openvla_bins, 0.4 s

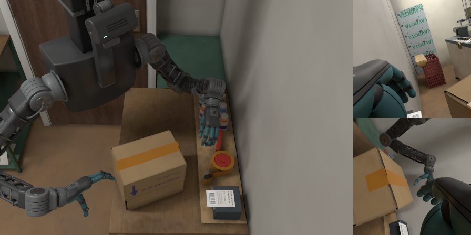R -275 278 1254, 60 54 60, 49 -83 25, 96, tips 15 -28 114, 21 120 115, 4 121 117, -13 121 112. L 105 88 1439, -28 88 38, -18 -43 88, 50, tips 15 -14 124, 21 -80 125, 4 -80 125, -12 -80 121. Base. Camera 1398, 5 -65 -76

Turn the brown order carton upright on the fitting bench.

122 132 193 117 160 115 255 128 132 130 128 114 134 128 115 133 128 117 133 109 154 169 98 199 189 138 128 128 128 128 128 128 128 128 128 128 128 128 128 128 128
